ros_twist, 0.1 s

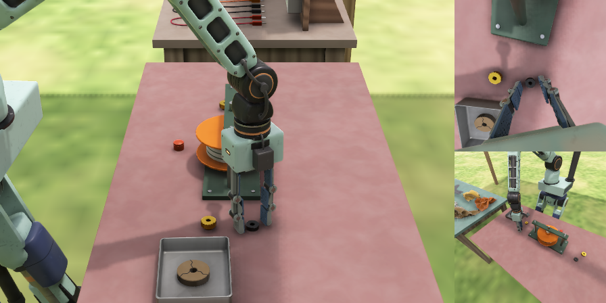R 523 22 26, 1 0 -100, 86 51 1, 43. Base. Camera 570 -1074 805, -7 86 -50, 100 8 -1

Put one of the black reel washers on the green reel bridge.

twist: {linear: {x: 0.000, y: 0.000, z: 0.000}, angular: {x: 0.00, y: 0.00, z: 0.00}}
gripper: {position: 0.007}
cmd_vel: {linear: {x: 0.000, y: 0.000}, angular: {z: 0.00}}
